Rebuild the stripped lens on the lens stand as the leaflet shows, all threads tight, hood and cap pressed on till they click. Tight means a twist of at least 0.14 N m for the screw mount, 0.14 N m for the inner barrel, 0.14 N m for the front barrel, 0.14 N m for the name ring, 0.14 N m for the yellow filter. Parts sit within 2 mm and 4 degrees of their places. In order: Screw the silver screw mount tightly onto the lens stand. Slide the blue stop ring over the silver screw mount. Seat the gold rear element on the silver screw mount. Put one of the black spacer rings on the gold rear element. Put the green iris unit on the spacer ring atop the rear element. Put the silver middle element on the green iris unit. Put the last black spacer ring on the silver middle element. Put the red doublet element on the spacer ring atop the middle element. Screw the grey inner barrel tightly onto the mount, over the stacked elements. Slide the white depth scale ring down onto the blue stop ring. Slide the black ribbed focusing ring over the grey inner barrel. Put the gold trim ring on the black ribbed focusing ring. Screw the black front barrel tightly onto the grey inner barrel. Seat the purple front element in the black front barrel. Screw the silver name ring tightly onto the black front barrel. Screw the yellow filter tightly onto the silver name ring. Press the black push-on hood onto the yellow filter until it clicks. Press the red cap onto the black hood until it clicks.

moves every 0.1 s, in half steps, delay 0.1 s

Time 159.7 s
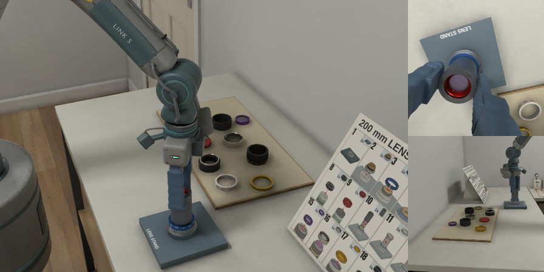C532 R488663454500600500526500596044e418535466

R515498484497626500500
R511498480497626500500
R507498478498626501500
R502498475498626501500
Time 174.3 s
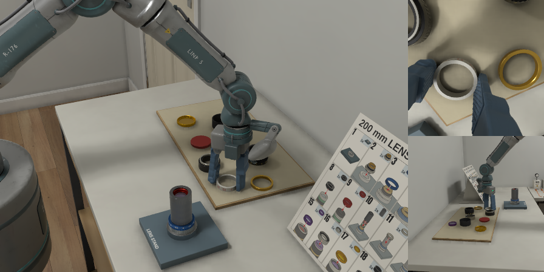C532 R520686489504600498592495462054e445559483

R495444494
R488432486
R478418469
R467414452
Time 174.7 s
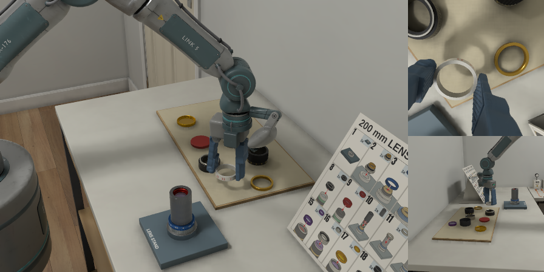C532 R519675487505600498592495462054e441554482

R455416436
R448422424
R441434413498500501500
R440444409
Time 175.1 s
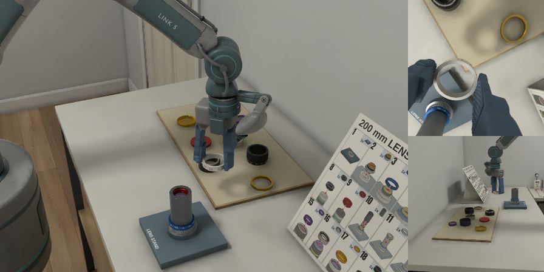C532 R510659474505600499592495462054e429543475

R439458407
R442468410
R447482419
R455496433
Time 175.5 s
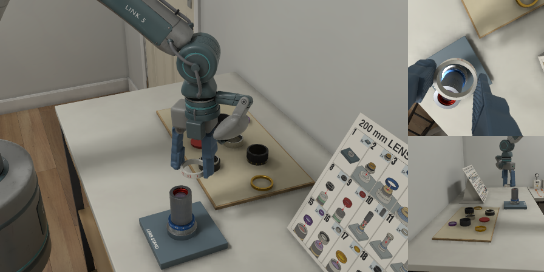C532 R499651455505600498592495462054e418535468

R468512454
R481518472
R491512489
R495504497
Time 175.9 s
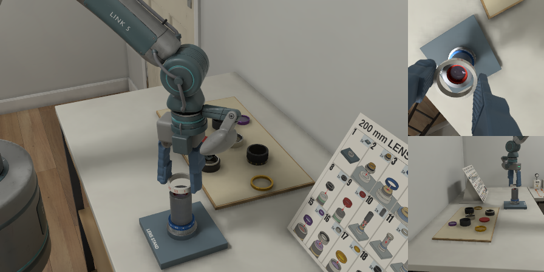C532 R494654446504600498592495462054e415534464

hold
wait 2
R498500501
R498504501
R498508501
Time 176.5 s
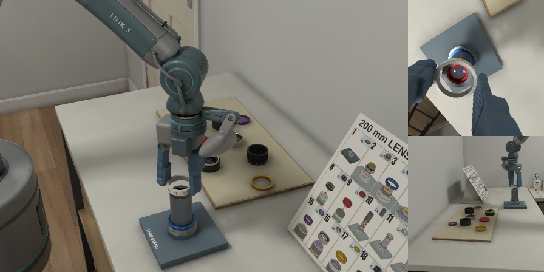C532 R494654446504600498592495462054e415534463

R497508503
R496508501
R496508501
R497510500
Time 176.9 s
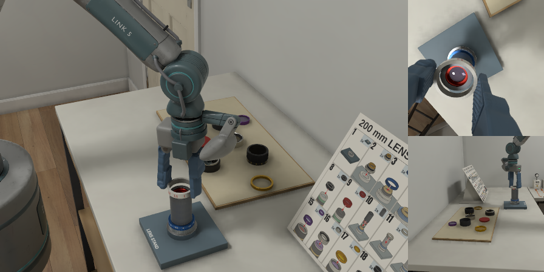C532 R494656446504600498592495462054e416535463

R498510501
R498506501
hold
hold
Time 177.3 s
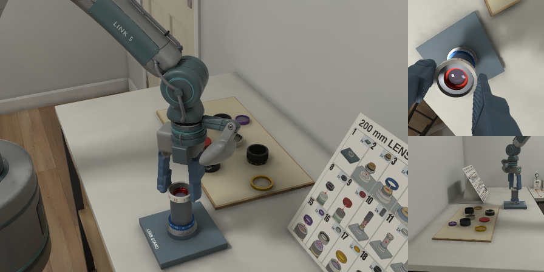C532 R494659446504600498592495462054e418535463

R498498501
R498506501
R498514501
R498524501
R498530501
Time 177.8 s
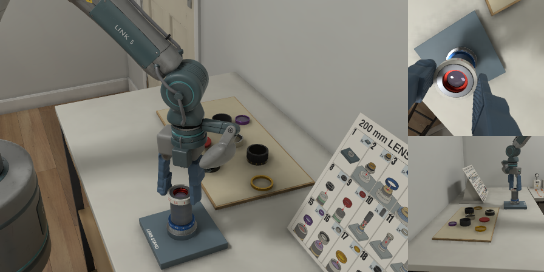C532 R494661446504600498592495462054e419536463

R498536501
R497534500
R497534500
R498534501
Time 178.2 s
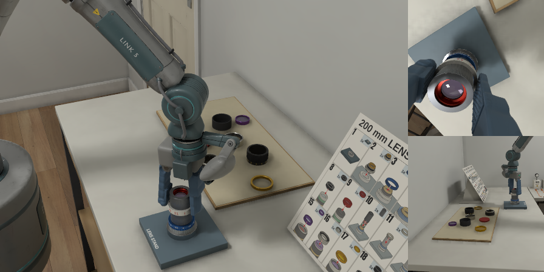C532 R494668446504600498592495462054e422539462

R498528501
R498520501
R497512500
R498506501
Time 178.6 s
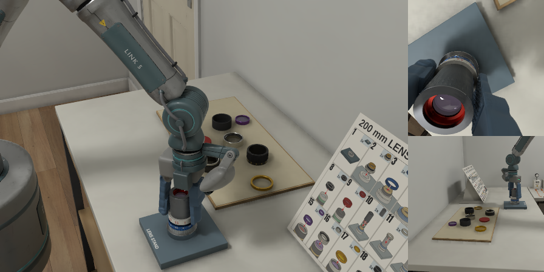C532 R494674446504600498592495462054e426541461

R498502501
hold
hold
R500498500499500498510
R500496500
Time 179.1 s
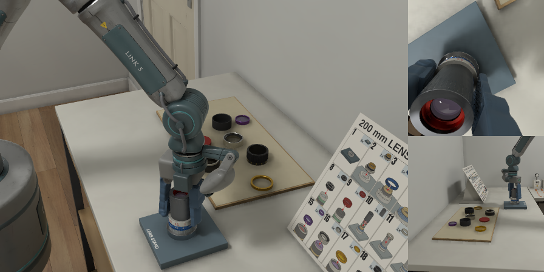C532 R494675446504600498592495462054e426542461

hold
hold
hold
R497494500
R498482501
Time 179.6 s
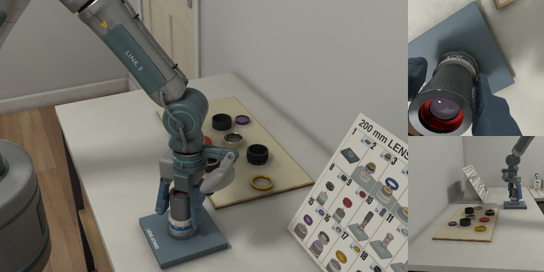C532 R494675446505600497592495462064e426542461

R498464501
R498444501
R498426501
R504410507
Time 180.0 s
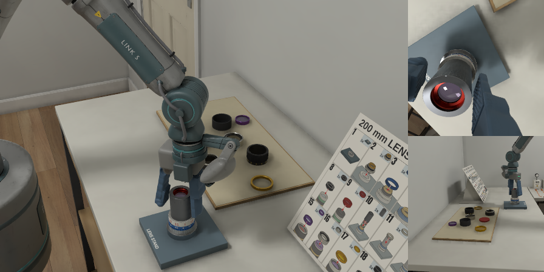C532 R494667446505600497592494462064e423539462

R514402522501500502500
R536426554
R556460584
R569494605
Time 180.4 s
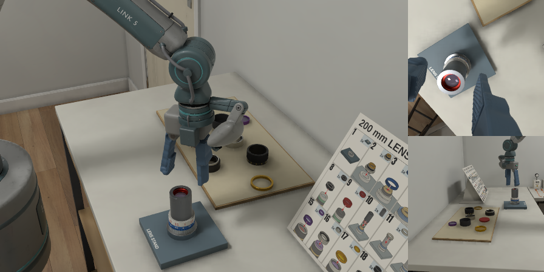C532 R499651453505600498592495462064e416534465

R571508608501500502500
R568518607
R569524605501502502500
R567530603
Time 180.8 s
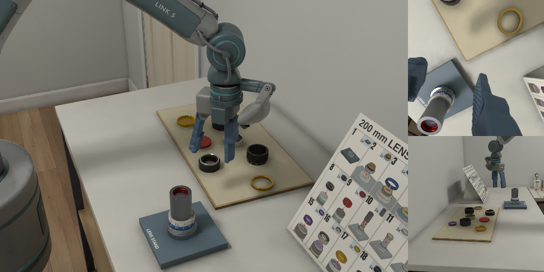C532 R513653474503600498592496462064e427541474

R567534603
R567538603
R566542601503500500500
R564546596
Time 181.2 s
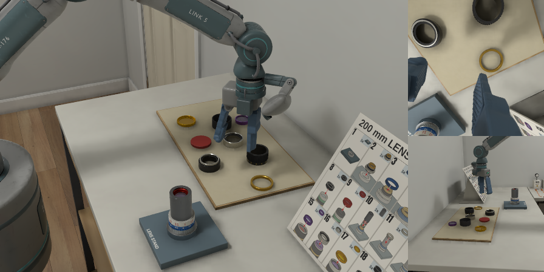C532 R527660495502600498592497461064e439553483

R560548588
R548546575
R538542560502500499500
R525536539
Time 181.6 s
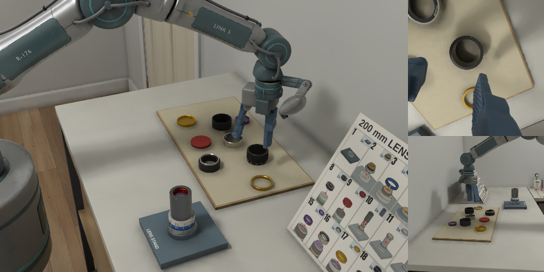C532 R538670512501600498592498461064e450569493

R515530524
R506518510
R501504504502502499500
R497498500
